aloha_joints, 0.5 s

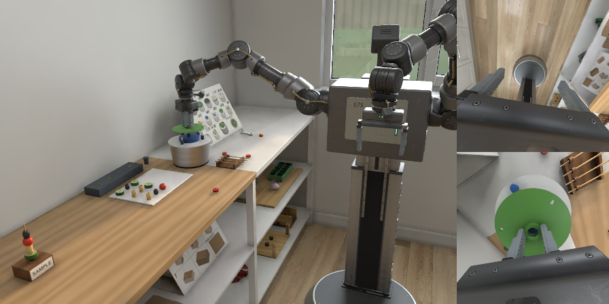R joints 16 124 -69 66 -55 49 72, 89 -847 189, 0 0 -100, 27 96 0, 32. L joints 154 -1 -138 105 -26 51 -162, 453 56 300, 0 0 -100, 0 -100 0, 110. Torso joints 727. Base. Camera 1709 173 743, -84 -42 -34, -43 90 -4
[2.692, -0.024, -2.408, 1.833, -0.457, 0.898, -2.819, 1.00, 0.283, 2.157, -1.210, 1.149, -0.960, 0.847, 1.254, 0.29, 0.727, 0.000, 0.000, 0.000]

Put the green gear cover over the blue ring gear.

[2.692, -0.024, -2.407, 1.834, -0.457, 0.898, -2.819, 1.00, 0.317, 2.141, -1.224, 1.166, -0.955, 0.811, 1.266, 0.20, 0.727, 0.000, 0.000, 0.000]
